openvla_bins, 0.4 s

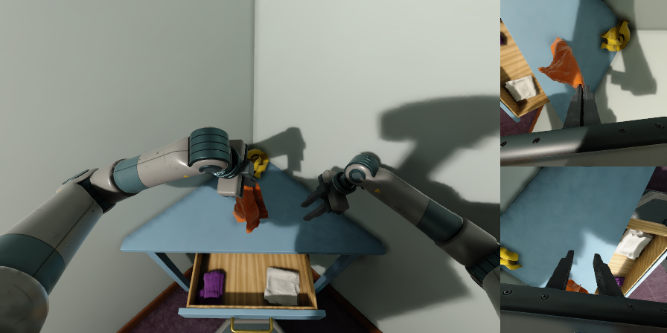R 200 159 758, -38 58 72, 2 79 -62, 41. L 3 46 627, 30 29 91, 10 -96 28, 2. Base. Head 0 49. Camera 1597, 0 -66 -75

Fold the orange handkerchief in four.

128 128 128 128 128 128 81 128 128 128 128 128 128 0 128 128 128 128 128
